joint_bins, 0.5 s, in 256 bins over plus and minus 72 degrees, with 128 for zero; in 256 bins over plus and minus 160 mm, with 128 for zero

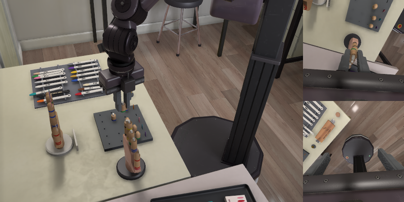R joints 156 -5 -135 97 -28 59 -161, 442 36 1143, 0 0 -100, 0 -100 0, 110. L joints 6 139 -59 103 -32 38 -122, 231 638 1010, 0 0 -100, -59 -81 0, 15. Torso joints 738. Base. Camera -82 1253 1626, 26 -71 -66, -93 -37 3

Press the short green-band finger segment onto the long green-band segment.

128 128 128 128 128 128 128 255 129 125 114 119 136 131 111 1 128 128 128 128
